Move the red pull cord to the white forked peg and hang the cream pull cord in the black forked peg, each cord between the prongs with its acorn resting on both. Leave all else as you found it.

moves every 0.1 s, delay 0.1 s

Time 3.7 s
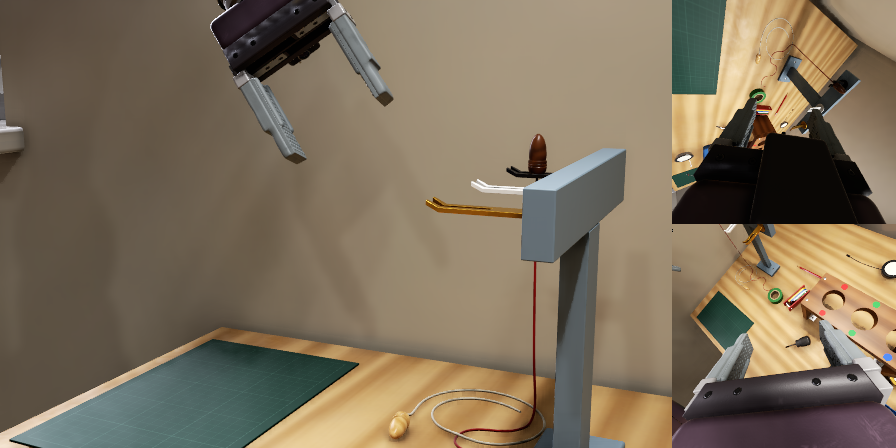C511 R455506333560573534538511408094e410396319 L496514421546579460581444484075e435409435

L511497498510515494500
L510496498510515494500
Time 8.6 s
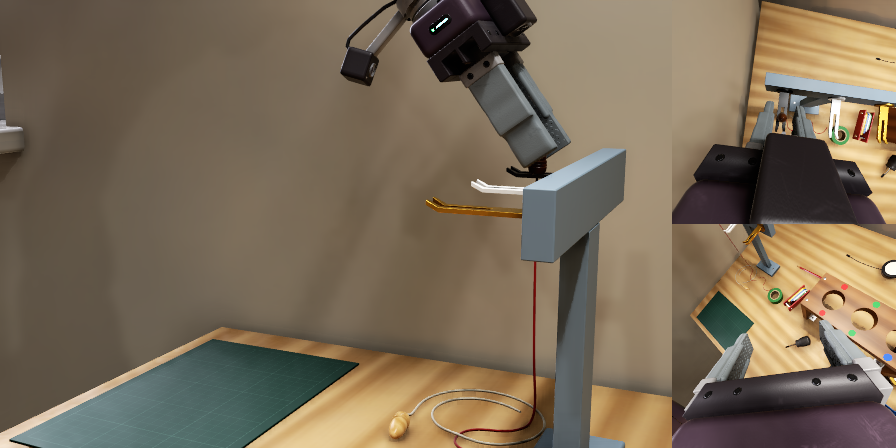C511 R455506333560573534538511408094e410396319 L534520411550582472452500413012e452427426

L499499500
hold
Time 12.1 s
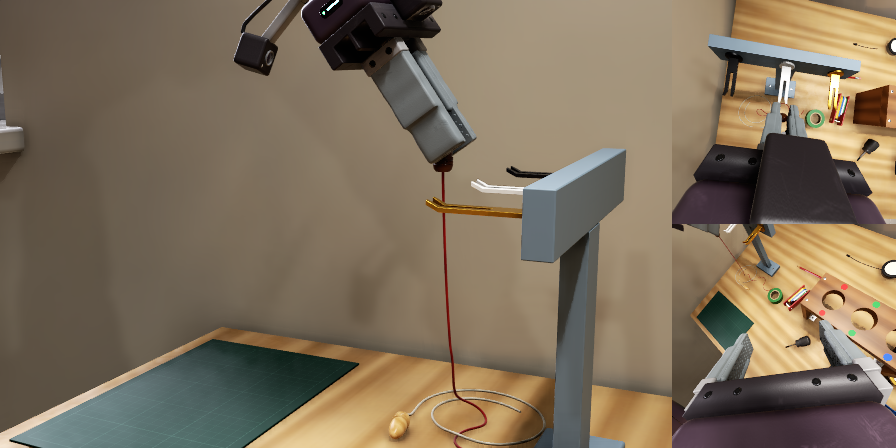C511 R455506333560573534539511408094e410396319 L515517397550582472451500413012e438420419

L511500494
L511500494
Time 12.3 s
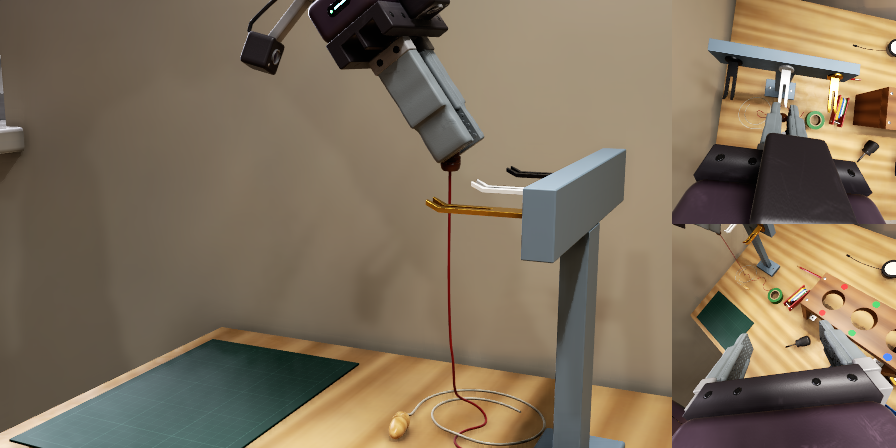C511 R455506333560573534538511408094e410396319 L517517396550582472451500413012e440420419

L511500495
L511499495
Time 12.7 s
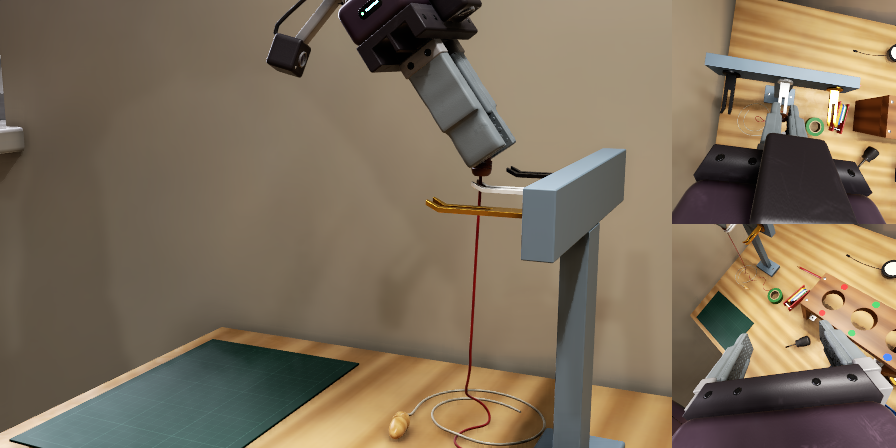C511 R455506333560573534538511408094e410396319 L522518394550582472451500413012e444421417

L506503496
L503504498
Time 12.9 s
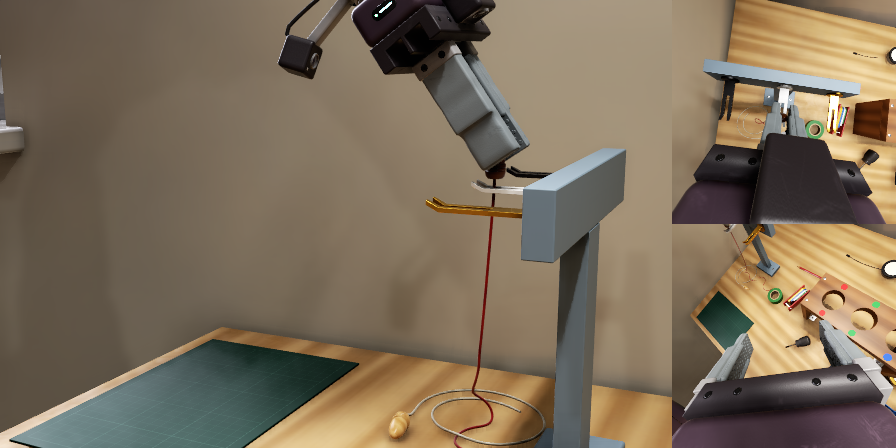C511 R455506333560573534538511408094e410396319 L524519393550582472452500413012e446422417

L501503500
hold
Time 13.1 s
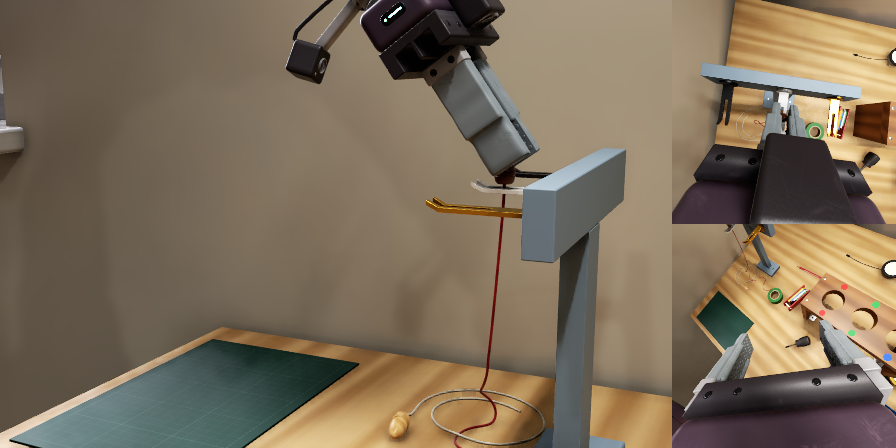C511 R455506333560573534538511408094e410396319 L524519393550582472451500413012e446423417

L499499500
hold
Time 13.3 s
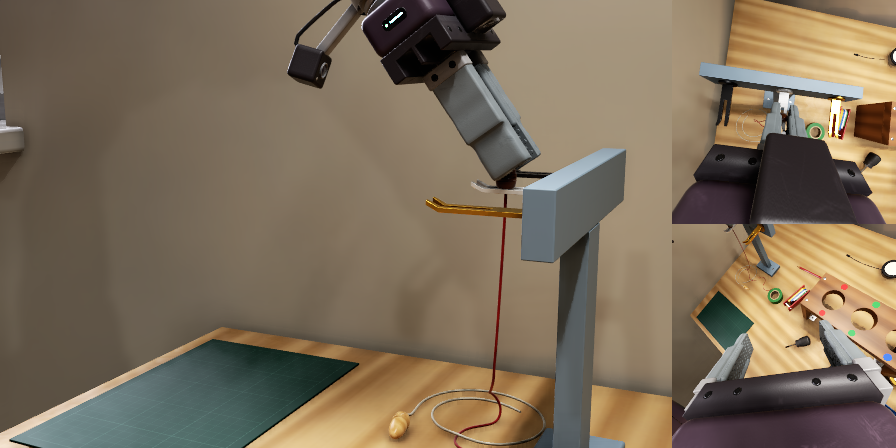C511 R455506333560573534539511408094e410396319 L524520393550582472451500413012e446423417

hold
hold
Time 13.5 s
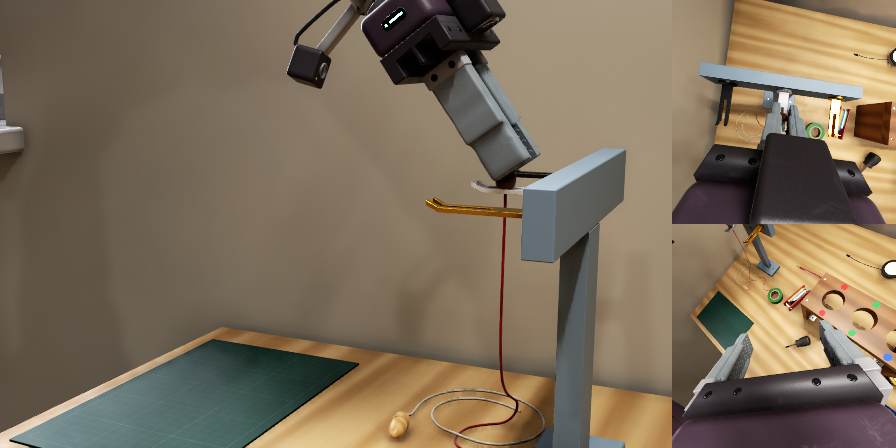C511 R455506333560573534539511408094e410396319 L524520393550582472452500413012e446423417

hold
hold
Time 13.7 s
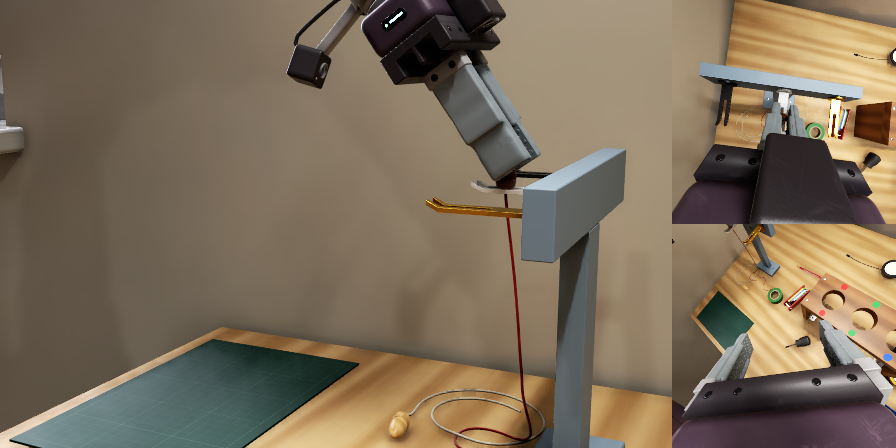C511 R455506333560573534539511408094e410396319 L524520393550582472451500413012e446423417

hold
hold
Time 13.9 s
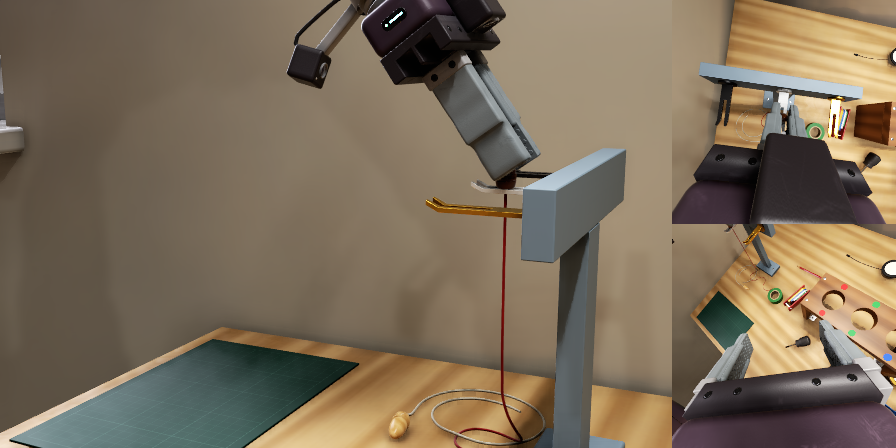C511 R455506333560573534539511408094e410396319 L524520393550582472452500413012e446423417

hold
hold
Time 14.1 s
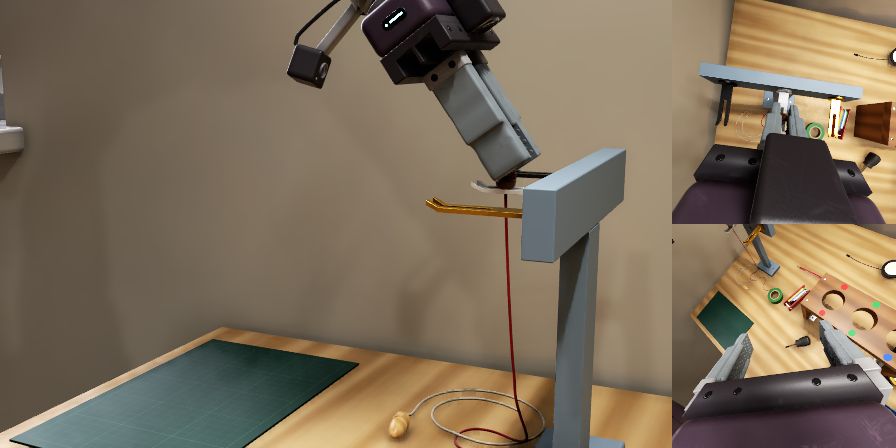C511 R455506333560573534539511408094e410396319 L524520393550582472452500413012e446423417

hold
hold
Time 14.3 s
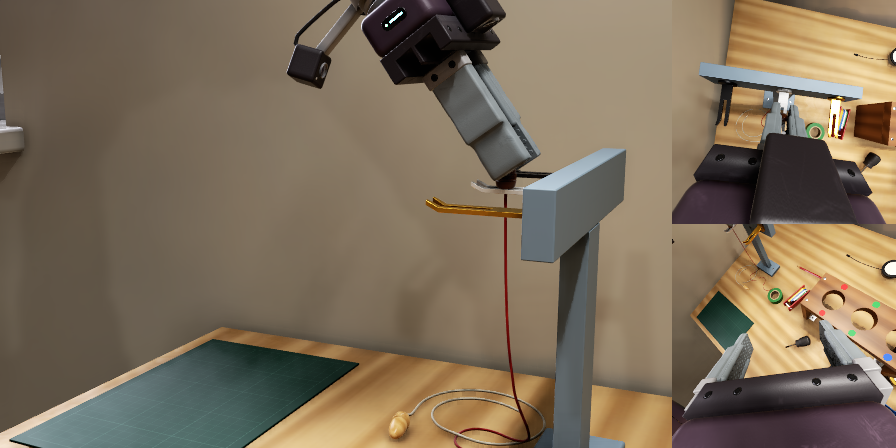C511 R455506333560573534539511408094e410396319 L524520393550582472452500413012e446423417

hold
hold
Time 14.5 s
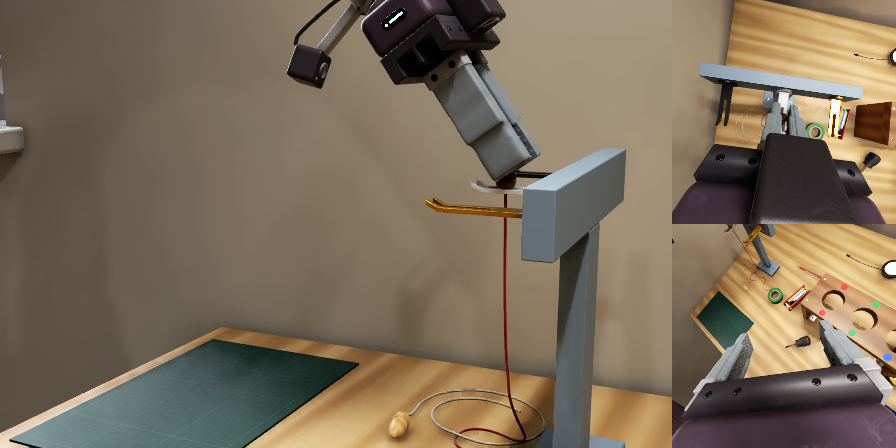C511 R455506333560573534539511408094e410396319 L524520393550582472452500413012e446423417

hold
hold
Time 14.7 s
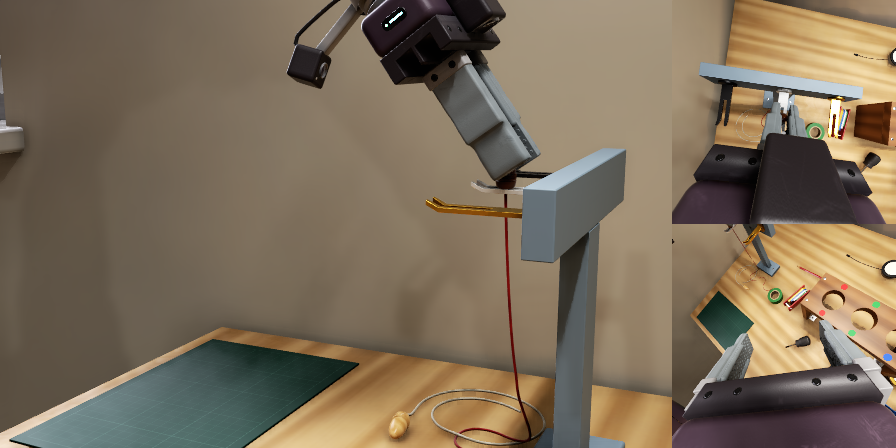C511 R455506333560573534539511408094e410396319 L524520393550582472452500413012e446423417

hold
hold
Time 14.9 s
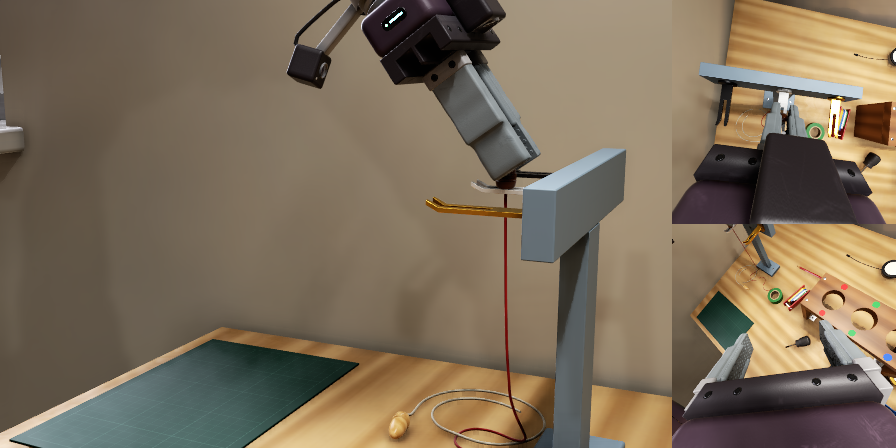C511 R455506333560573534539511408094e410396319 L524520393550582472452500413012e446423417

hold
hold
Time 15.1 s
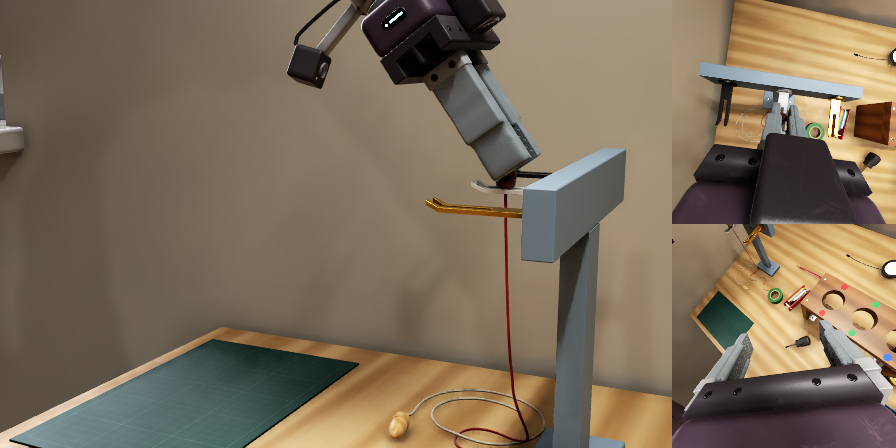C511 R455506333560573534539511408094e410396319 L524520393550582472452500413012e446423417

hold
hold
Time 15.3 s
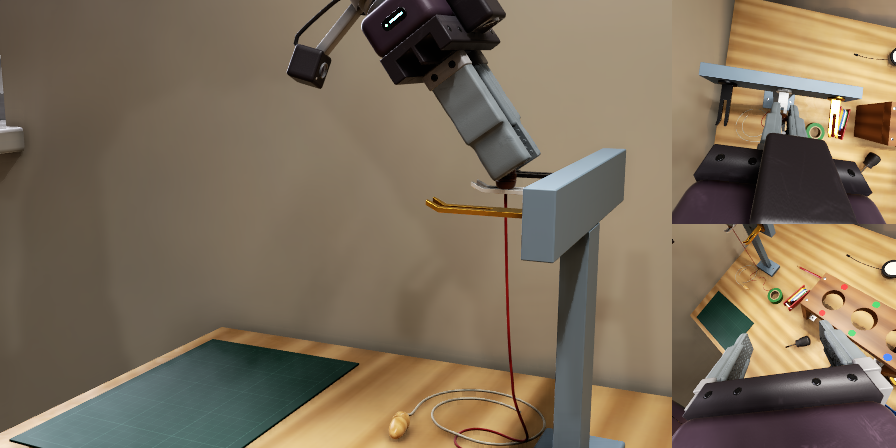C511 R455506333560573534539511408094e410396319 L524520393550582472452500413012e446423417

L499499500500500500524
hold
hold
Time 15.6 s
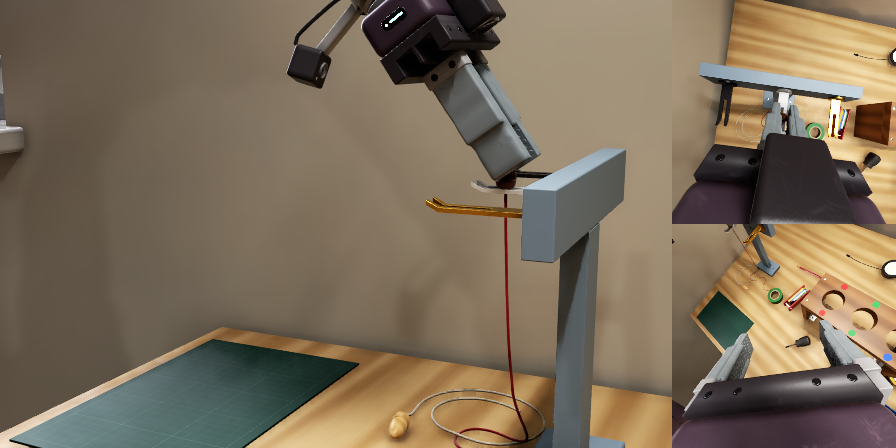C511 R455506333560573534539511408094e410396319 L524520393550582472452500413036e446423417

hold
L498496502e499496500
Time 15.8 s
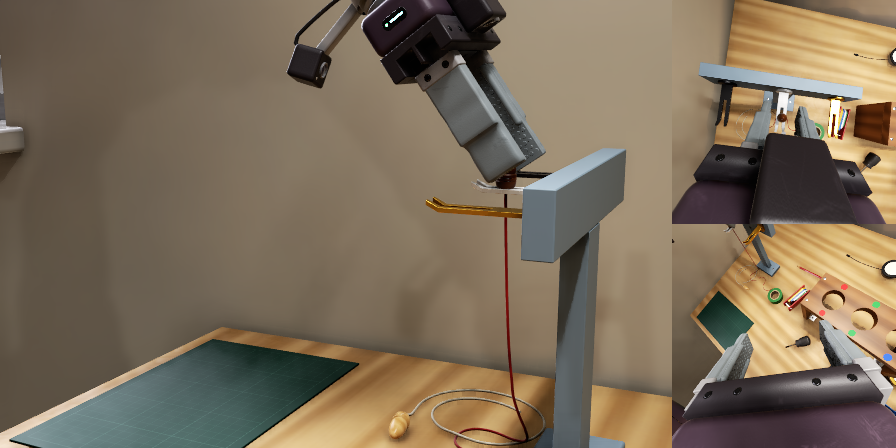C511 R455506333560573534539511408094e410396319 L524520392550582472452500413036e446423417

L495491503e496491501
Re501500499 L491483505500500499507e492484502
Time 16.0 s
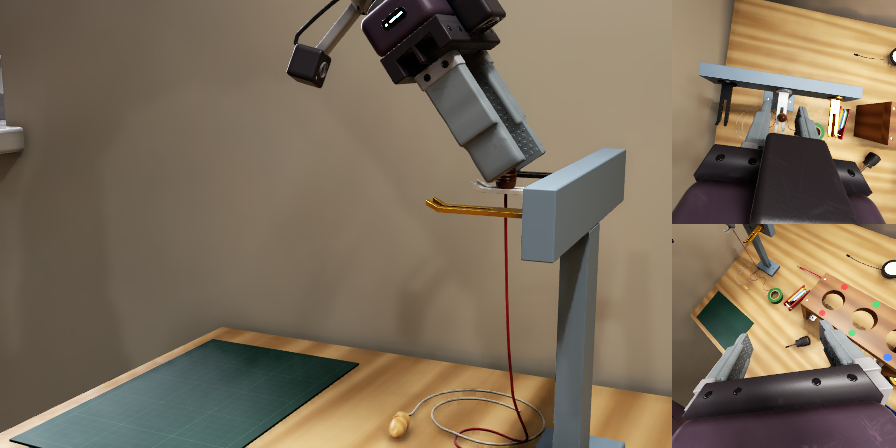C511 R455506333560573534539511408094e410396319 L524518393550582472452500413036e446422417

L487476506
L487474506500500500503
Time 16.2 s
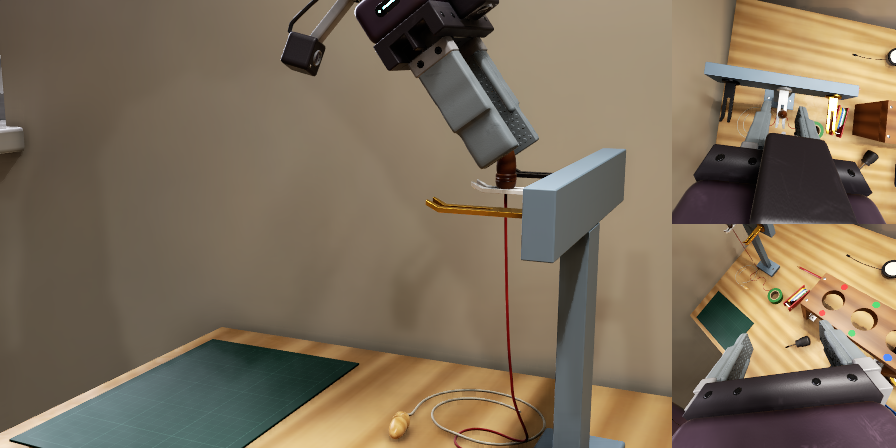C511 R455506333560573534539511408094e411396319 L522515394550582472452500413043e443417418

L489479505
L493487504
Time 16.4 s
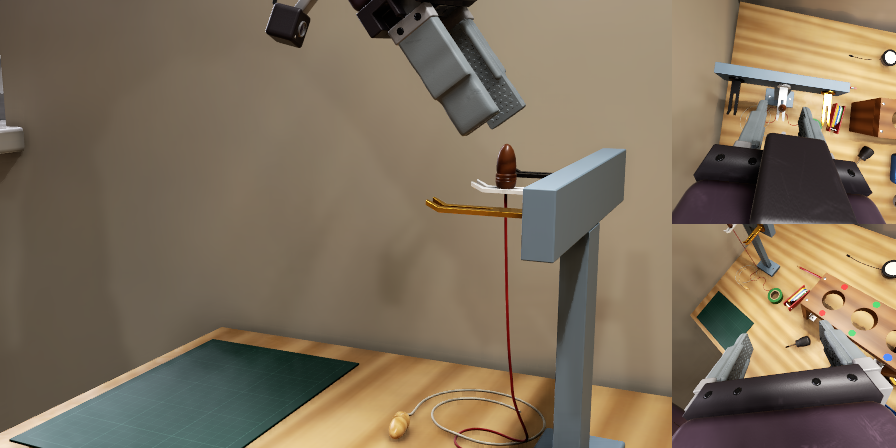C511 R455506333560573534539511408094e410396319 L519509395550582472451500413046e441413418

hold
hold
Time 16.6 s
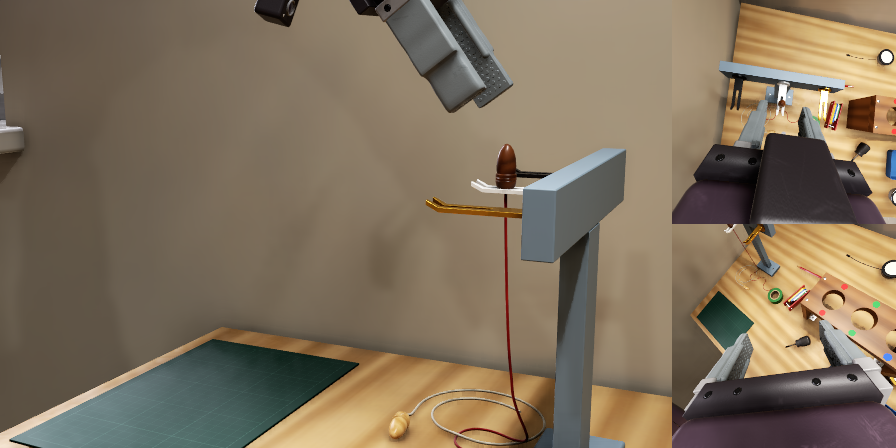C511 R455506333560573534539511408094e410396319 L519507396550582472452500413046e440412419

hold
hold
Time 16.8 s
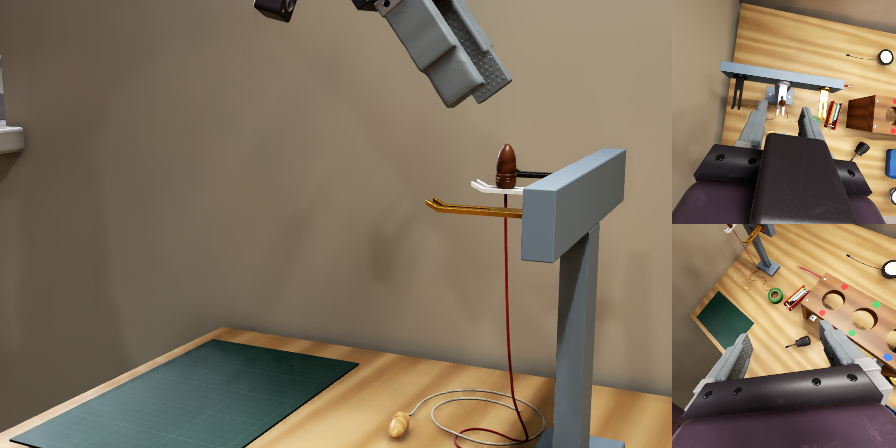C511 R455506333560573534539511408094e410396319 L519508396550582472451500413046e440412419

L494500502502502500500
L489502504504506501500
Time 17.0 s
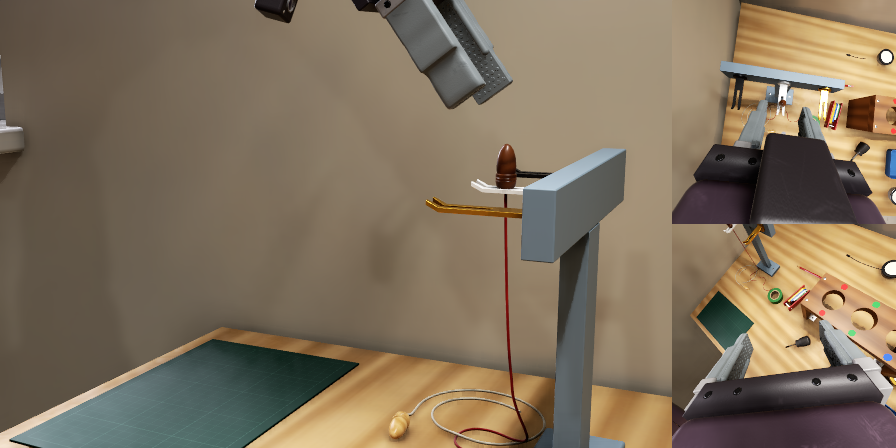C511 R455506333560573534539511408094e410396319 L519508396550582472451500413046e440412419

L485505506506510502500
L483507508509513503500
